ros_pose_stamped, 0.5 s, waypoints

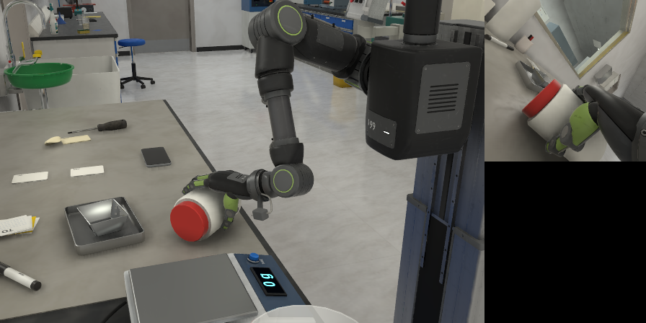R 458 -103 55, 34 -40 -85, 60 -61 53, 83, tips 16 0 112, 24 108 104, 6 109 111, -12 108 106, -30 101 89. Camera 673 854 533, -27 -89 -35, -96 30 -1
pose: {position: {x: 0.4578, y: -0.1032, z: 0.0550}, orientation: {x: 0.892, y: 0.360, z: 0.087, w: 0.260}}
gripper: {position: 0.0835}
thumb: {thumb_x: 0.0161, thumb_y: -0.0002, thumb_z: 0.1125}
index: {index_x: 0.0242, index_y: 0.1079, index_z: 0.1040}
middle: {middle_x: 0.0062, middle_y: 0.1088, middle_z: 0.1108}
ring: {ring_x: -0.0119, ring_y: 0.1084, ring_z: 0.1060}
little: {little_x: -0.0303, little_y: 0.1010, little_z: 0.0886}

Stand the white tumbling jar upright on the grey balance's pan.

pose: {position: {x: 0.4595, y: -0.1002, z: 0.0838}, orientation: {x: 0.894, y: 0.356, z: 0.098, w: 0.255}}
gripper: {position: 0.0780}
thumb: {thumb_x: 0.0182, thumb_y: 0.0429, thumb_z: 0.1065}
index: {index_x: 0.0239, index_y: 0.0947, index_z: 0.1081}
middle: {middle_x: 0.0065, middle_y: 0.0923, middle_z: 0.1138}
ring: {ring_x: -0.0116, ring_y: 0.1012, ring_z: 0.1087}
little: {little_x: -0.0302, little_y: 0.0986, little_z: 0.0902}
